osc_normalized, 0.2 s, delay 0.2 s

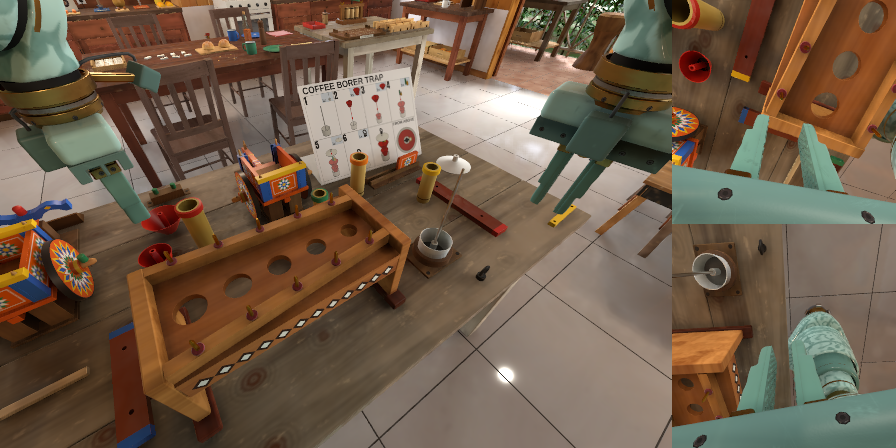R 432 -273 329, 0 0 -100, -72 -69 0, 16. L 434 265 315, 0 0 -100, -73 -68 0, 30. Base. Head 0 45. Camera 167 0 548, 71 0 -71, 0 -100 0

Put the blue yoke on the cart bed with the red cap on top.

[0.000, 0.000, 0.000, 0.000, 0.000, 0.000, 0.70, 0.000, 0.000, 0.000, 0.000, 0.000, 0.000, 0.46, -0.207, 0.213, 0.087, 0.000, 0.000]
